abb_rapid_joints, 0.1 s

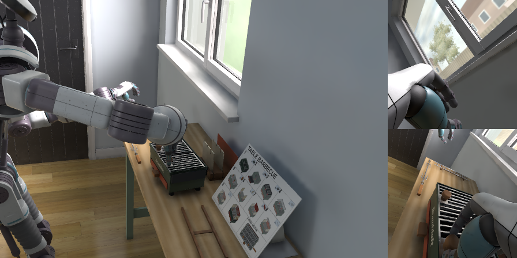R joints 100 53 -116 107 96 -30 -19, 614 -154 160, 0 1 -100, 42 91 1, 17, tips 21 33 153, 24 85 154, 9 55 87. L joints 4 26 9 112 -31 -44 56, 649 550 184, 60 41 -69, -56 -40 -73, 24, tips 22 -36 153, 30 -80 155, 6 -81 155. Torso joints 560. Base. Camera 43 -1601 1053, 38 82 -43, 92 -39 7
T_ROB_R: MoveAbsJ [100.1,53.4,-115.8,106.8,96.0,-29.8,-19.4], vmax, fine, tool0;
T_ROB_R: g_MoveTo 16.7;
T_ROB_R: Set_thumb [21.4,32.9,153.3];
T_ROB_R: Set_index [23.8,84.6,154.3];
T_ROB_R: Set_middle [8.9,55.3,86.6];
T_ROB_L: MoveAbsJ [3.8,26.2,9.0,111.5,-31.0,-43.7,55.9], vmax, fine, tool0;
T_ROB_L: g_MoveTo 24.5;
T_ROB_L: Set_thumb [21.6,-35.5,153.3];
T_ROB_L: Set_index [30.0,-80.3,154.5];
T_ROB_L: Set_middle [6.0,-80.5,154.5];
Set_torso [560.2];
Set_base [0.0,0.0,0.0];

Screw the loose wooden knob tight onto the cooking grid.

T_ROB_R: MoveAbsJ [100.1,53.3,-115.8,106.7,96.0,-29.9,-19.4], vmax, fine, tool0;
T_ROB_R: g_MoveTo 12.7;
T_ROB_R: Set_thumb [6.4,36.9,152.3];
T_ROB_R: Set_index [36.8,80.6,154.3];
T_ROB_R: Set_middle [8.9,55.3,86.7];
T_ROB_L: Set_thumb [21.6,-35.6,153.3];
T_ROB_L: Set_index [30.1,-80.9,154.3];
Set_base [0.2,0.0,0.0];
